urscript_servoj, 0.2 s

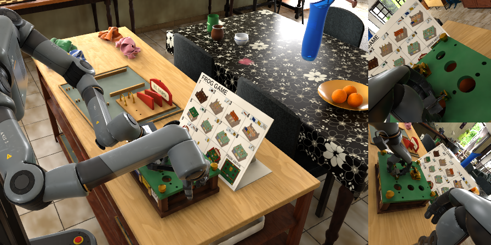R joints 17 61 -1 87 91 -81 -53, 553 -435 242, 0 0 -100, 54 84 0, 33, tips 16 22 123, 26 71 124, 6 71 124, -13 40 67. L joints 54 -3 -79 71 16 -92 100, 508 -167 123, -2 6 -100, -97 -26 1, 33, tips 17 -21 123, 26 -69 124, 6 -71 124, -13 -40 65. Torso joints 767. Base. Camera 326 -1125 983, 23 78 -58, 96 -29 -1
servoj([0.2988, 1.0665, -0.0197, 1.5175, 1.5906, -1.4212, -0.9230]) # right
rq_move(167) # right
set_thumb([0.016, 0.022, 0.123]) # right
set_index([0.026, 0.071, 0.124]) # right
set_middle([0.006, 0.071, 0.124]) # right
set_ring([-0.013, 0.040, 0.067]) # right
servoj([0.9427, -0.0532, -1.3721, 1.2402, 0.2789, -1.6047, 1.7499]) # left
rq_move(168) # left
set_thumb([0.017, -0.021, 0.123]) # left
set_index([0.026, -0.069, 0.124]) # left
set_middle([0.006, -0.071, 0.124]) # left
set_ring([-0.013, -0.040, 0.065]) # left
set_torso([0.767])
set_base([0.000, 0.000, 0.0000])

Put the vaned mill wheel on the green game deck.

servoj([0.3009, 1.0647, -0.0222, 1.5135, 1.5894, -1.4204, -0.9252]) # right
set_index([0.026, 0.072, 0.124]) # right
set_ring([-0.013, 0.040, 0.066]) # right
servoj([0.9494, -0.0523, -1.3786, 1.2387, 0.2881, -1.6021, 1.7558]) # left
rq_move(163) # left
set_index([0.026, -0.074, 0.125]) # left
set_middle([0.006, -0.072, 0.124]) # left
set_ring([-0.013, -0.040, 0.067]) # left
set_torso([0.768])
set_base([0.000, 0.000, -0.0002])
